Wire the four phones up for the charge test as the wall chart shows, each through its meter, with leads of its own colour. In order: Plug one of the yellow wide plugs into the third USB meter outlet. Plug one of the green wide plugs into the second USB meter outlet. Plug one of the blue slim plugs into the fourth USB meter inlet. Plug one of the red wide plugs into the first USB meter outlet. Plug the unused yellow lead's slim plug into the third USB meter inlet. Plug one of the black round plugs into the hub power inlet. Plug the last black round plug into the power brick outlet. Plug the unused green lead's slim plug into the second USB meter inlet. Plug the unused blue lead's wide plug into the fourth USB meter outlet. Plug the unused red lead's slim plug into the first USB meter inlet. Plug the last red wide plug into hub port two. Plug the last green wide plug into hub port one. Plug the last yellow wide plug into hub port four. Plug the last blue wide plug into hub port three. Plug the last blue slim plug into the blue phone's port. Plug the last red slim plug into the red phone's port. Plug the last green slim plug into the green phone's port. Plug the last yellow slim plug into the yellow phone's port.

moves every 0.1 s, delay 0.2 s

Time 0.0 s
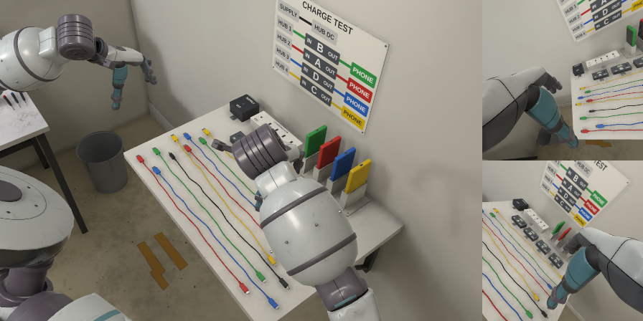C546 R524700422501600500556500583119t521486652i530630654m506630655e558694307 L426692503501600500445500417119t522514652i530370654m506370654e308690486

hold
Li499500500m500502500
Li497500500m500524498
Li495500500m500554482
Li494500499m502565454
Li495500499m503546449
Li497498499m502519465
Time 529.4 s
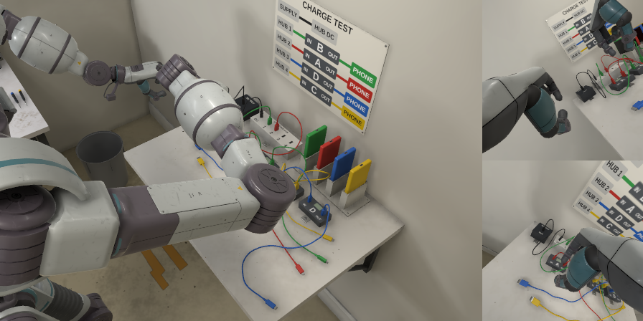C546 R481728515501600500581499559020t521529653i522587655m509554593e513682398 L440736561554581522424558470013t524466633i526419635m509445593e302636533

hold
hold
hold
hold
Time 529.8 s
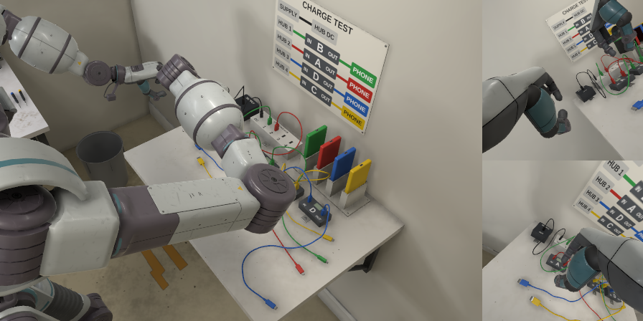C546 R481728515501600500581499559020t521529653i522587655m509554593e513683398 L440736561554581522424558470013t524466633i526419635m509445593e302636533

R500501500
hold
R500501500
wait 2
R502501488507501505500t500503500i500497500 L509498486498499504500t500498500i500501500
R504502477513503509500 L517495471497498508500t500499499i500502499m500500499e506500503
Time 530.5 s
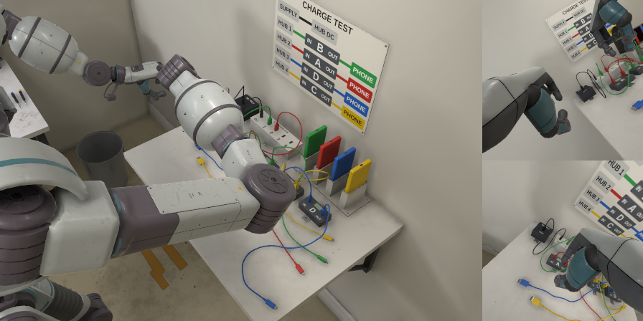C546 R481728515501600500581499559020t521529653i522587655m509554593e513683398 L440736561554581522424558470013t524466633i526419635m509445593e302636533

R506503470515504511500t501513497i502487497m500500497 L523491459496498510500t500499500i500501500m499500500e510500505
R505501472515503511500t500502500i500498500m499500500 L523491458496498510500t500499500i500501500e515499507
R504503473515503511500t501505499i501495499m499500500 L523492458496498510500t500496499i500504499m500500497e521497510
R503504473515503511500t501512497i502488497m500500497 L523494457495498511500t500500499i500501500m500501500e527500511
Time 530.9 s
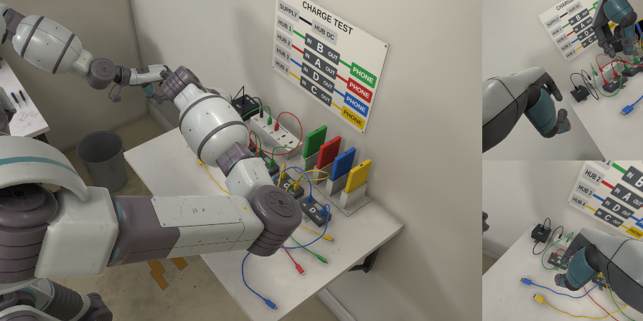C546 R482729509492599513582499557012t521534653i523581654m509554592e516689384 L445735552546587520420550466011t524465633i526420635m509445592e305636534

R503504472516503511500t500499500i500499500m500501500 L525497455494498512500t500501500i500499500m500500501e533503513
R504503471517503512500t499493502i498508502m500500502 L526502454494498513500t500501501m500500502
R505506470517503512500m500500503 L524514456494498514500
R505504470517504512500i499505501e491516437 L522525463494497514500
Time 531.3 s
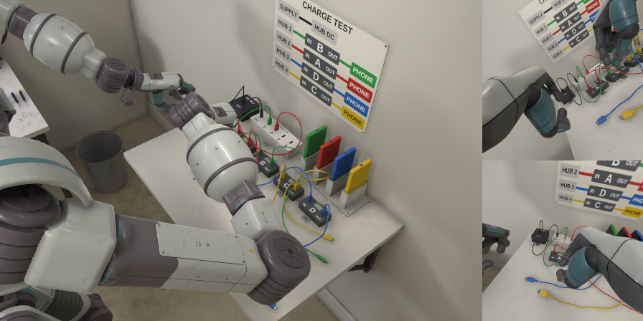C546 R482729499479591535585500553000t522543651i525572652m508554590e518697361 L454732534533593515415536460009t524464633i526421635m508446592e315636538

R504505471517504512500e489514438 L519537468494497513500
R503505472517503512500 L516542473494497512500
R503506472517503512500 L514540477495498511500e555511504
R503505472517503512500 L513534480496498510500e549509502
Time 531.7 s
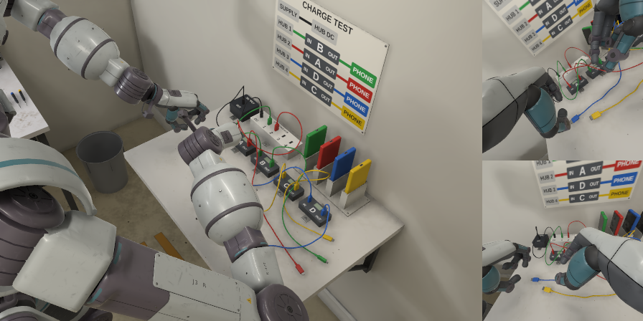C546 R484730487466574558587502549013t521534653i523582655m508554593e514706330 L463744516512599506412513454010t524464633i526420635m508446593e344639545

R502504478513503509500 L509523485497499507500e535506500
R501504488 L503512493e517504499
L501501500
hold
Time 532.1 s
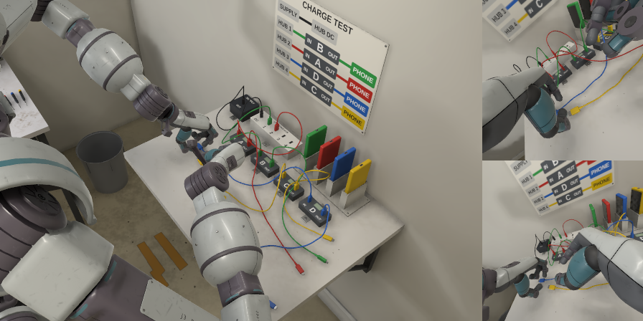C546 R484731478460557571588505546014t521534653i523582655m508554593e508709315 L467756509500600500412500452010t524464633i526420635m508446593e358642546

R499503501500500501500
hold
R501500499
hold
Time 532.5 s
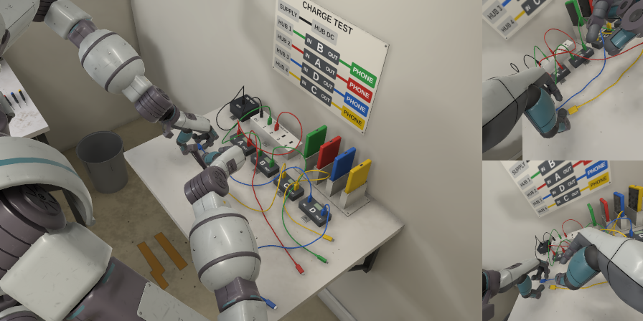C546 R484731478459555572589505546014t521534653i523582655m508554593e506709314 L467757509500600500412500452010t524464633i526420635m508446593e359642546

hold
hold
hold
hold
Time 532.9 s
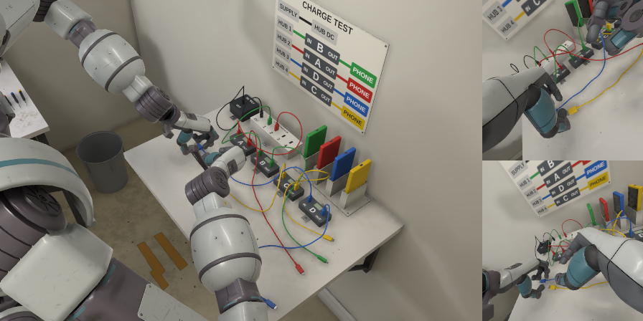C546 R484731477459555573589505546014t521534653i523582655m508554593e507709313 L468756509500600500412500452010t524464633i526420635m508446593e359642546

L499500500
hold
hold
hold
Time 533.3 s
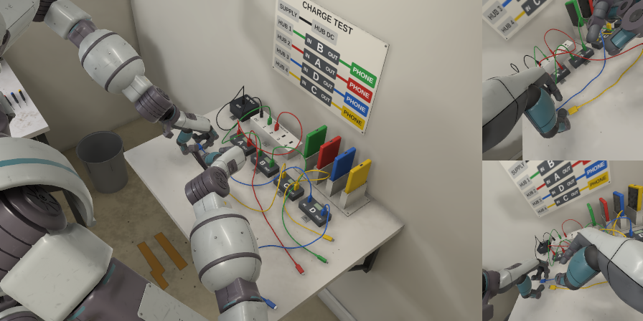C546 R484731477459555573589505546014t521534653i523582655m508554593e507709313 L467757509500600500412500452010t524464633i526420635m508446593e358642546

R497507505 L500512501
R494513509 L500522501
R492518512500500500500 L499527500500501500500
R493515512501500499500 L500521501e506511498
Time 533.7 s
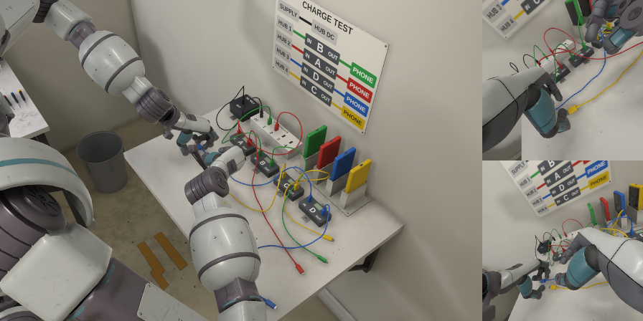C546 R483734479459555572589506546014t521534653i523582655m508554593e505712315 L467761509500600500412500452010t524464633i526420635m508446593e359645545

R496510507 L500516500
R498504502 L500511499
L500506500
hold
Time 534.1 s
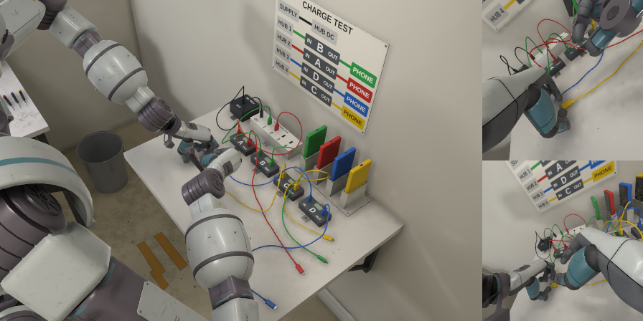C546 R481738482459555573589504546014t521534653i523582655m508554593e502715318 L467768509500600500412500453010t524464633i526420635m508446593e361648545

L500500500
hold
hold
L500500500
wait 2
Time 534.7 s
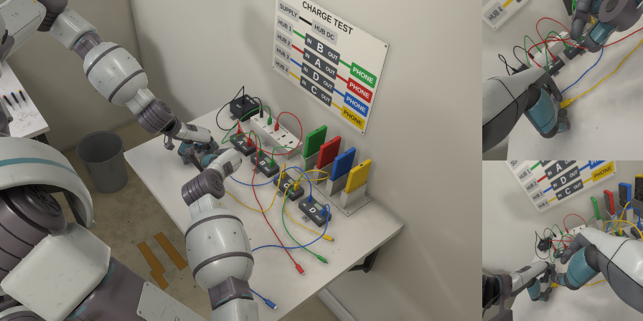C546 R481738482459555573589504546014t521534653i523582655m508554593e502715318 L467769509500600500412500453010t524464633i526420635m508446593e361649545

hold
hold
R500499500
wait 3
Lt500496500i500503501
Lt500494500i501504501
Li501505500
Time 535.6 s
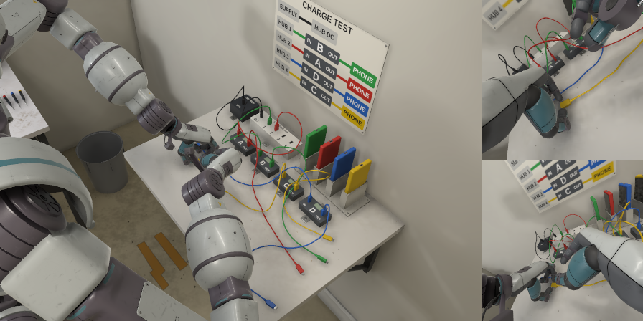C546 R481738482459555573589504546014t521534653i523582655m508554593e502715318 L467769509500600500412500453010t524463633i526420635m508446593e361649545

Li501505500
Lt500498500i500505500
Lt500501499i500501499
Lt500498497i500503497m500500497
